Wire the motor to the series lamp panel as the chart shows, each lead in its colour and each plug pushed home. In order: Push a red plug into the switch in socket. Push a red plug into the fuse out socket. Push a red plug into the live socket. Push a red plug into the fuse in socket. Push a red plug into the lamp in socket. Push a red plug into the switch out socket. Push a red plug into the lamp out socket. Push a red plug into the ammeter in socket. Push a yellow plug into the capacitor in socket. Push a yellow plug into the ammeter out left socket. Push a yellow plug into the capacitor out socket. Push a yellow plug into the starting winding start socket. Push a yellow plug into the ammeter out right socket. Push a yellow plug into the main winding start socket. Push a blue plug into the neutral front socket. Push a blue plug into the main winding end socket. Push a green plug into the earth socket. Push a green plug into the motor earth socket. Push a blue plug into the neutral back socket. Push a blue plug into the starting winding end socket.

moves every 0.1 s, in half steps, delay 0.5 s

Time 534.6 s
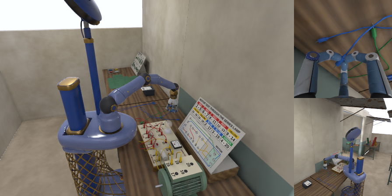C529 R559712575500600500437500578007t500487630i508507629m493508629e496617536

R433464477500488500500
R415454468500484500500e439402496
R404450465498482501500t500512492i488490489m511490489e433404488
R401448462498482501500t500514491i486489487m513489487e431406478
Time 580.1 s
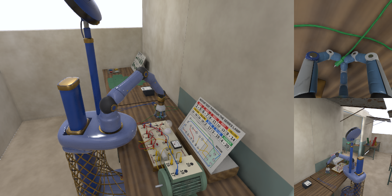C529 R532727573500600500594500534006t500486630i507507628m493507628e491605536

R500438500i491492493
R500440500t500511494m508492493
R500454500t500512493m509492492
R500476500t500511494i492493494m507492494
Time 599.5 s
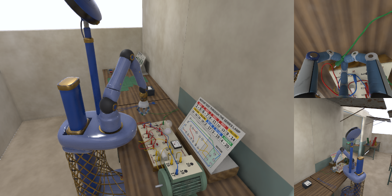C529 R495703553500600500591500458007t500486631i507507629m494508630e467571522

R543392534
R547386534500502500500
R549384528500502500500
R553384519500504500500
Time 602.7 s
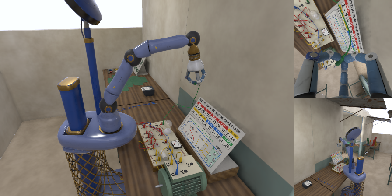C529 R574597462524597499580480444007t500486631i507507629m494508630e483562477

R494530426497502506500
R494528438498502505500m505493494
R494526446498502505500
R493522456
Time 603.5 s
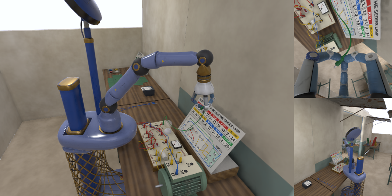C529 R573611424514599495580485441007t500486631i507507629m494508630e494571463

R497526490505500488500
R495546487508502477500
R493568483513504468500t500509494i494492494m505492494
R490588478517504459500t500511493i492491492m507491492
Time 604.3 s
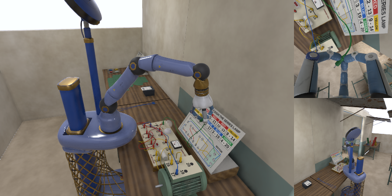C529 R572625416527596500576478439007t500486631i507507629m494508630e487566461

R488602473521504455500e508534421
R492586477516504462500
R494568480512504471500
R497544490508502482500
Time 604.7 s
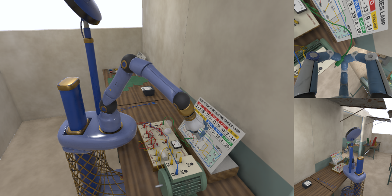C529 R571646411558581513564465432006t500487631i507507629m494508630e480564453

R500524496
Rt500509494i494492494m505492494
R500502500t500508495i495492495
hold
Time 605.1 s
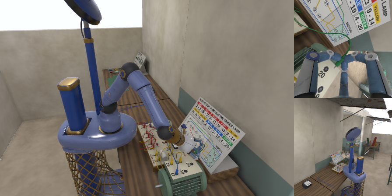C529 R570665406577561520552459425006t500487631i507507629m494508630e482571438

hold
hold
R495506498502500499500
R488512495
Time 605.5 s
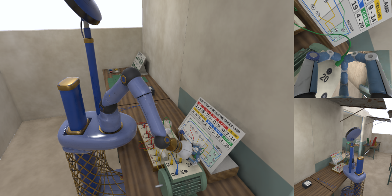C529 R570668406579558521551458424006t500486631i507507629m494508630e483573435

R486514494504500498500
R487514493
R494510494t500510495i492493494m507492493
R503508496
R507508496
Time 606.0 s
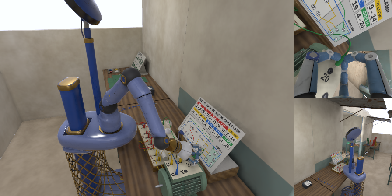C529 R569669406579557521550459424006t500486631i507507629m494507630e483574435

R507510496
R504510495t500511494i491492492m508491492
Rt500512493i490491491m509490491
R501504497t500513493i489490490m511490490
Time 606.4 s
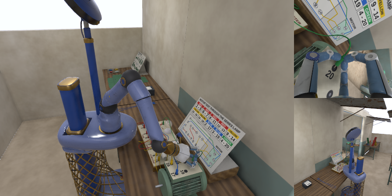C529 R567671404580556522550459424006t500486631i507507630m494508630e483575433

Rm510490490
hold
R501504497501498497500t500512493i490490491m510490491
hold
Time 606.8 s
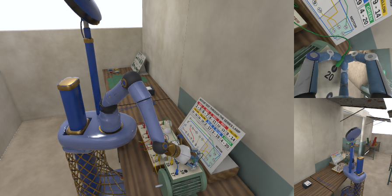C529 R568673404579557522550459424006t500487631i507507630m494508630e484577432

Rt500511494i491491492m509490492
hold
R499502498i491491492m508491492
R497500499m507491492
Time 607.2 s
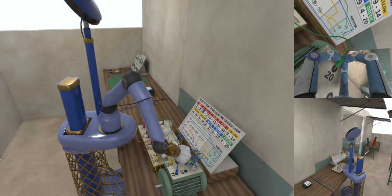C529 R568673404579557522550459424006t500487631i507508630m494508630e484577432

R493500499t500510495i492492493m507491493
R487498498502498499500
R482496496505498502500
R480496492512494505500i492492493m506491493
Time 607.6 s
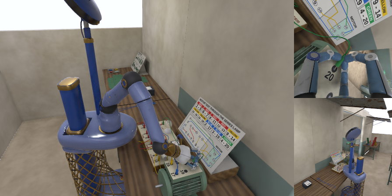C529 R568673404579557522550459424006t500487632i507508630m494508631e484577432

R481496490518490508500i492493494m505491494
R483496489517488518500t500509495i493493495m504492494
R485498490511490528500t500508495i493494495m503492495
R491500491505490538500t500508495
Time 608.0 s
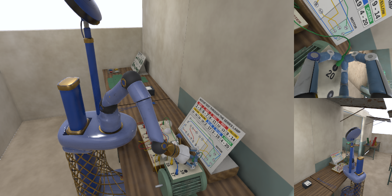C529 R567672404579556523551460424007t500487632i507508631m494508631e484576432

R494502489499492546500t500508495i493495495m501492496
R497502490493494547500t500507496i494496496m500492497
R500500491489494547500
R502500495484494547500m499493498
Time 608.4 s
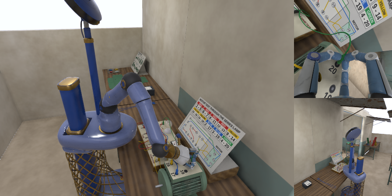C529 R563670403570562536561475424008t500487633i510506632m496509631e485578431

R503502496479496545500
R503504496474498541500
R501504497471500538500
R501502497467500536500i493494495m501497500
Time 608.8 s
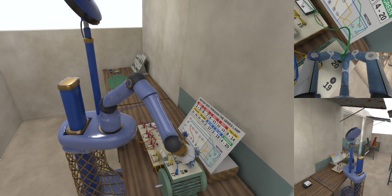C529 R562670402545582536570494428008t500486634i510506632m497509630e492580436

R502502495467500531500t500507496i493493495m502500500
R501504493471500522500
R498504492480500513500i493492494m502502499
R497506495489500506500
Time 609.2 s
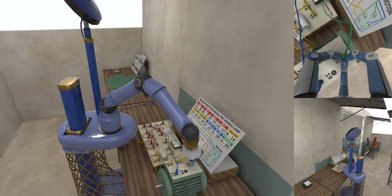C529 R562671401520595524572502430006t500487633i510508632m495505629e498583441

R498506496495500503500
Rt500506497i494491494m500501500
hold
hold
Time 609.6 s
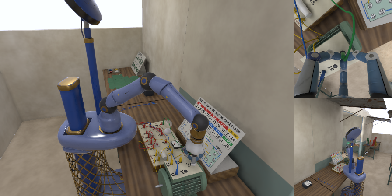C529 R562671399502600504571501430006t500487633i511509633m495505630e505585451

hold
Rm500495499
hold
R498502496i494490493m500497499
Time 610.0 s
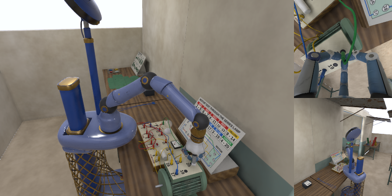C529 R561671399500600501571500430007t500487633i511509633m496507630e505585453

R497502495
R497502495i494491494m501501500
R498504496
R501506497
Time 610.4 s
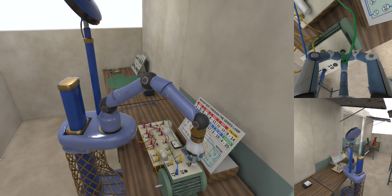C529 R561671399500600500571500430006t500487633i511508633m495504630e505585453

R501506497
R499504498t500506497
Rm501501500
hold
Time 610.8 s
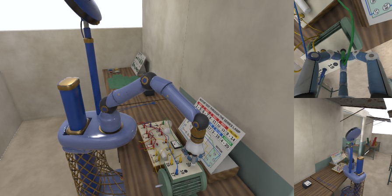C529 R561671398500600500571500430007t500487634i512508633m495505630e505585452

Rt500505497
Ri494493495
R500502500t500503499i497496498
R500500500t500501500i499500500
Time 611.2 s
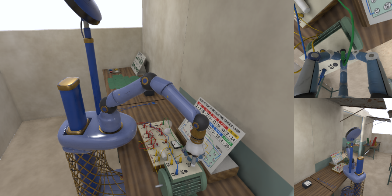C529 R561672398500600500571500430007t500487634i512508633m495505630e506586452

R500498500t500499500i501500500m499500500
R501496502t500498500i502501500m498501500
R502490504t500497499m497501500
R501484506t500497499i503501499m497502500
R501484506t500496499i503501499m492503501
R502488504t500498500m492502502
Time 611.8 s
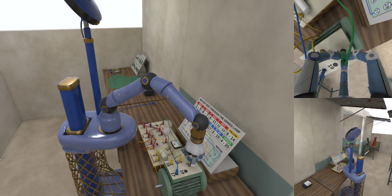C529 R561672398500600500571500430008t500487634i512508634m496506630e506585452

Rt500499500i501500500
R500498500
Rm498500501
hold
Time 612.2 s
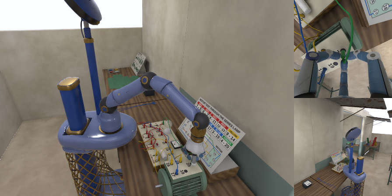C529 R561670399500600500571500430014t500483633i515509633m492508630e505584453

hold
R501498502t500506499i496497500m504497500
R502496504
R501496502t500505500i495497500m504497500
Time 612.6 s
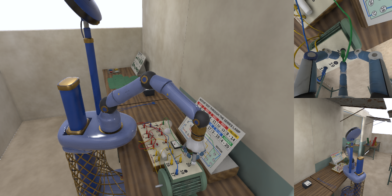C529 R561668399500600500571500430021t500481633i516509633m485509632e505584453

Rt500504500i495498500m504498500
Rt500504500i495498500m504498500
Rt500504500i495497500m505498500
R499500498t500504500i495497500m505498500
R500502496t500505500i495497500m505497500
R498508496t500503498i495497497m504497497
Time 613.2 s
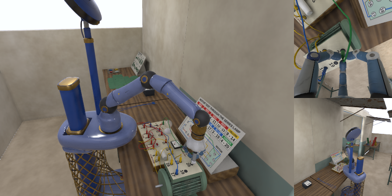C529 R562668400500600500571500430010t500487633i512507633m489506633e505584453

R499516498t500505497i493496495m506496495
R500520500i493495494
R501522502t500506497i492495495m507496495
R501522502t500507496i491494494m508495494
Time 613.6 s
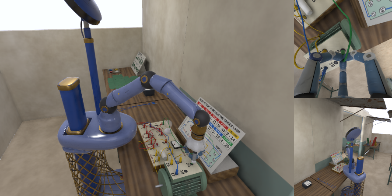C529 R561668399500600500571500430002t500491633i508505634m493504634e505584453

R501524502m509495494
R500526500t500508496i490493493m509494493
R500524500t500508496i489493493m510494493
Rt500509495i488493492m511493492
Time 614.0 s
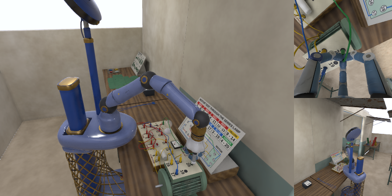C529 R561669399500600500571500430001t500491633i508505634m493504633e505585453

hold
Rt500510494i487492490m512493491
Ri486491490m513492491
R500522500
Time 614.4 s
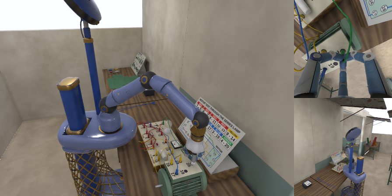C529 R561670399501600500571499430002t500491632i508505633m493504632e505585453

R500512500t500506496i491494493m508495494
R500502500t500497499i501500498m499500498
R501498502t500491501i507504500m492504500
R501494502t500490501i509505500m490505501
R501492502
R500492500t500498500m497502501
Ri501500500
hold
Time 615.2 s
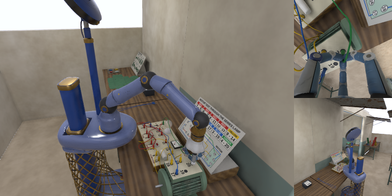C529 R561670399500600500571500430003t500490632i508505632m493504631e505585453

hold
R500498500t500506499i496498500m505497499
R500496500t500506500m505497500
R500496500t500505500i496498500m505497500
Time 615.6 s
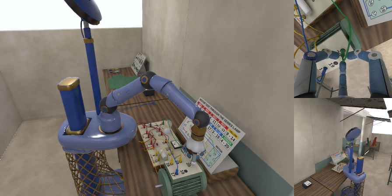C529 R562669399500600500571500430021t500481633i516509632m484509633e505584453

Rt500504500i496498500m504498500
Rt500504500i496498500m505497500
Rt500504500i496498500m505497500
R499500498t500505500i496497500m505497500
R498502496t500505500i496497500m505497500
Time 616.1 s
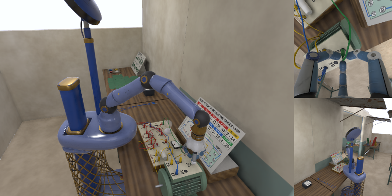C529 R561668399500600500571500430014t500486632i514508632m487507633e505584453

R498508496t500506500i495497500m505497499
R499514498t500501499i497498499m506497498
R500518500t500507495i492495494m509495493
R500524500t500511491i486492488m515491486
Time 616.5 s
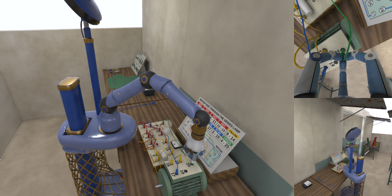C529 R561668399500600500571500430002t500491633i509505633m493504633e505584453

R500528500t500515489i481489484m520489482
R500530500e511512503
R501530502i483490486m519489484
Ri483490487
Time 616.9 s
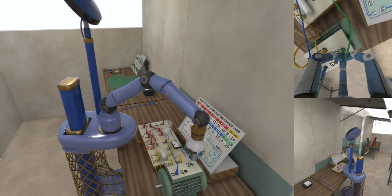C529 R561668399500600500571500430000t500493634i508505634m494503635e505584453

hold
hold
R502514499t500511493i485491489m516490487
R502500499t500500498i496497496m505496494
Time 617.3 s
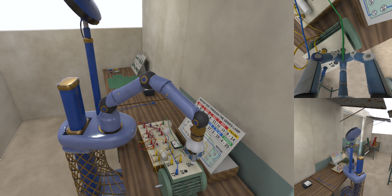C529 R561669399501600500571499430000t500494631i507504631m495504632e505584453

R502498499t500488502i508504501m491505499
R500500500t500485501i512507501m487508500
R500498500t500484502i513509503m485509502
R500494500t500493501i508505502m492505502
R500482500t500498500i503502501
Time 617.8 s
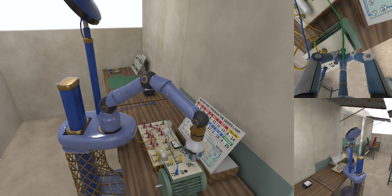C529 R561669399501600500571499430000t500494631i507504631m495504632e505585453

R498470501t500501500
R498452501
R500438500
R500432500i499500500
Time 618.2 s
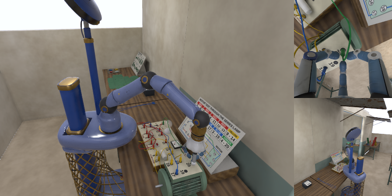C529 R561668399500600500571500430027t500478633i518510632m482511632e505584453

R500434500
R500446500
R500462500
R500480500
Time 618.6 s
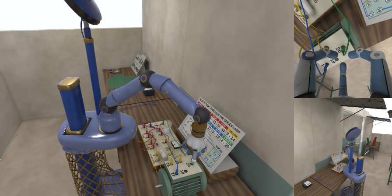C529 R561660399500600500571500430029t500478633i520511633m481511633e503582454

hold
hold
hold
B499503500
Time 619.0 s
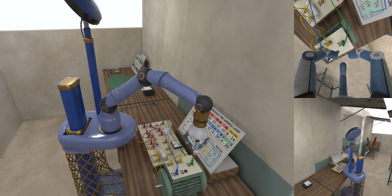C529 R561647399500600500571500430029t500478633i519511633m481511633e501580453

B497510500
B493519500
B490527500
B488534500
B486539500
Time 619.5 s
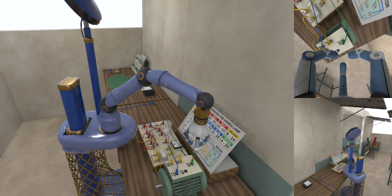C529 R561646399500600500571500430028t500478633i519511633m481511633e501580453

B485541500
B486539500
B488535499
B490529499
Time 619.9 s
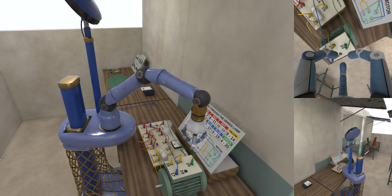C529 R558646408500600500571500430028t500478633i519511633m481511633e497580464

B493520500
B496510500
hold
hold
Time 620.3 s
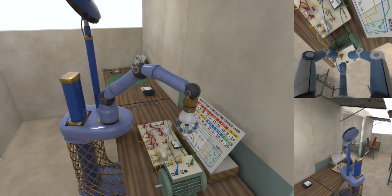C529 R553646425500600500571500430028t500478633i519511633m481511633e492580481

hold
hold
hold
R498504513500496500500
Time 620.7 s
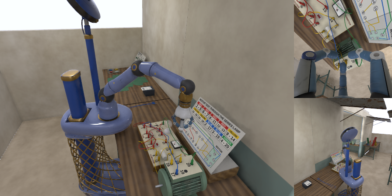C529 R550646432500600500571500430028t500478633i519511633m481511633e490580486

R495510530500490500500
R492516557500480500500
R490524578500472500500
R486532601500464500500
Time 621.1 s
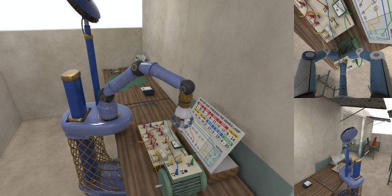C529 R550646432500600500571500430028t500478633i519511633m481511633e490580486

R483536613500460500500
R482536619501458502500
R484538622501458502500
R484538619501458502500
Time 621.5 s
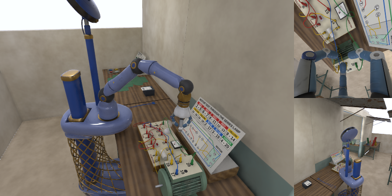C529 R549649441500600500578500437028t500478633i519511633m481511633e486574494

R483540618500458500500
R483538620500458500500
R483538620501458502500
R483538618501458502500
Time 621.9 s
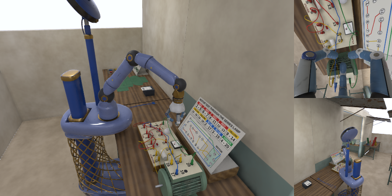C529 R545657465500600500593500463028t500478633i519511633m481511633e478566504

R484538619503458501500
R482538619503458501500e497504540
R482540619500458500500e500508543
R484540619500458500500e506510540
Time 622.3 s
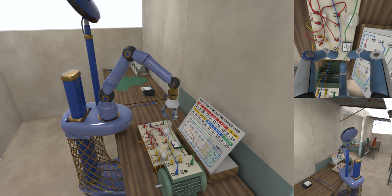C529 R542665491500600499600500494028t500478633i519511633m481511633e473563512

R485538617502458499500e509512538
R483540620503458501500
R482538619502458499500
R483538618502458499500
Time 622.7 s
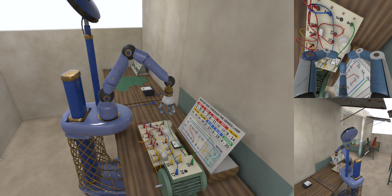C529 R538674516500600500597500525028t500478633i519511633m481511633e473564521

R483538618500458500500
R484540619500458500500
R483540620502458499500
R483538618503458501500
